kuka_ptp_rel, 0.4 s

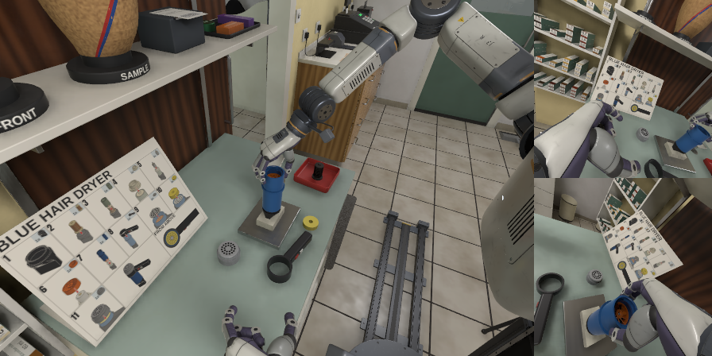R joints 121 24 -146 97 111 -12 12, 597 -99 192, 1 -1 -100, 71 70 0, 49, tips 16 17 124, 25 82 125, 6 82 125, -10 43 56, -22 42 51. L joints -45 69 28 131 65 -19 73, 449 277 233, 30 -81 -50, -94 -35 0, 52, tips 15 -1 124, 15 -92 125, 6 -43 75, -10 -40 66, -22 -39 59. Torso joints 801. Base. Camera 364 458 688, 32 -70 -64, -90 -44 3

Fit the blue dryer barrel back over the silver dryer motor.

R: PTP_REL {A1 -1.92, A2 1.10, A3 5.82, A4 4.28, A5 -40.15, A6 -14.07, A7 54.23}
R: GRIP(34.5)
L: PTP_REL {A1 0.11, A2 0.05, A3 0.01, A4 0.05, A5 -0.11, A6 -0.12, A7 0.21}
L: GRIP(52.2)
